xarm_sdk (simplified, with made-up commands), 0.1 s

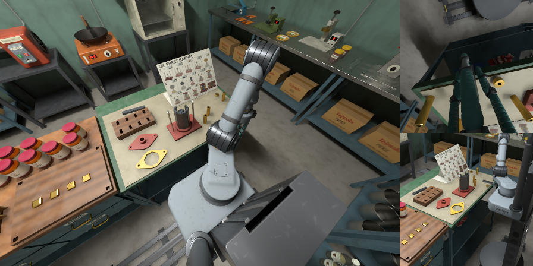R 286 -364 9, 0 -1 -100, -48 88 -1, 49. Base. Camera -1 129 746, 46 -31 -83, -56 -83 0
arm.set_servo_cartesian([286.3, -363.7, 9.4, -179.3, -0.5, -151.1])
arm.set_gripper_position(325)
base.move(0.0, 0.0, 0.0)

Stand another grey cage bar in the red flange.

arm.set_servo_cartesian([286.2, -363.5, 9.4, -179.3, -0.5, -151.1])
arm.set_gripper_position(192)
